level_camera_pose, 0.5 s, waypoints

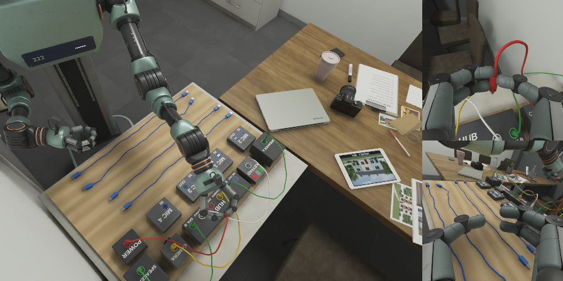R -331 821 510, 98 16 13, 18 -33 -93, 18, tips 0 -18 129, 12 17 130, -12 17 130. L 106 772 230, 46 44 -77, -86 0 -51, 4, tips 0 13 128, 12 -6 130, -12 -10 130. Base. Camera 1006, 7 84 53, 100 -8 0
R417705378598516513518467407018t500500500i500500500m500500500 L526693307546544423414500449004t500500500i500500500m500500500 B500500500

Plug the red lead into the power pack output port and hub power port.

R417705378598515512517466407018i500501500m500501500 L526693308546544423414500449000t500489493i500510494m500510494
